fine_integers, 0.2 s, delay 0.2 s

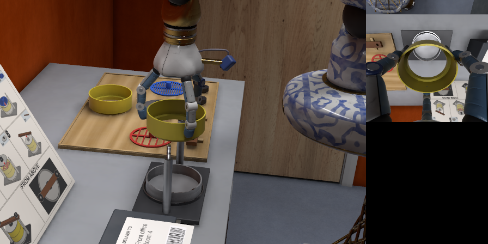R 446 399 976, 0 0 -100, 50 87 0, 106, tips 0 -61 147, 53 31 147, -53 30 147. Base. Camera 309 1409 1459, 11 -89 -44, -99 -14 5
44609,39922,97582,8056,30358,43,10617,0,-6071,14724,5332,3060,14690,-5311,3016,14706,0,0,0

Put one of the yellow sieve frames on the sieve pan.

44489,39727,89285,8056,30357,54,9121,0,-5288,14743,4076,2494,14700,-4084,2418,14722,-1,2,5
